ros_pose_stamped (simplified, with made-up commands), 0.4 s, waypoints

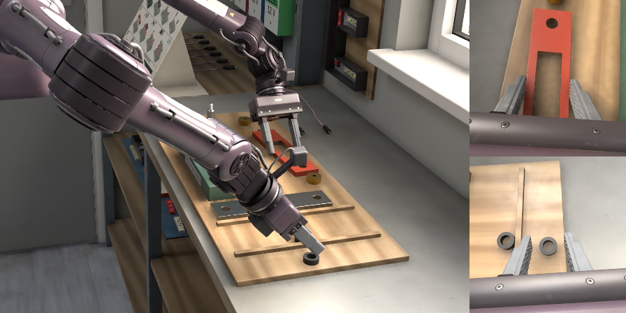R 523 -322 57, 68 3 -73, 5 -100 0, 42. L 644 115 28, 5 -61 -79, -100 -7 0, 56. Base. Camera 60 -1318 698, 28 87 -41, 95 -30 3
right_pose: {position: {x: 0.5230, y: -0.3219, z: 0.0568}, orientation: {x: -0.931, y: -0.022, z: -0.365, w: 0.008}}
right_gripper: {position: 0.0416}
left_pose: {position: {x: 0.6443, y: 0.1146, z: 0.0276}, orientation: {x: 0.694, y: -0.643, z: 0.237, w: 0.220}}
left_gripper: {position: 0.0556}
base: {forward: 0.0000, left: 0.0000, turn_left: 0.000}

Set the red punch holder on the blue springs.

right_pose: {position: {x: 0.5233, y: -0.3220, z: 0.0566}, orientation: {x: -0.931, y: -0.022, z: -0.365, w: 0.009}}
left_pose: {position: {x: 0.6446, y: 0.1146, z: 0.0286}, orientation: {x: 0.697, y: -0.641, z: 0.237, w: 0.218}}
left_gripper: {position: 0.0456}
base: {forward: -0.0006, left: 0.0002, turn_left: 0.000}
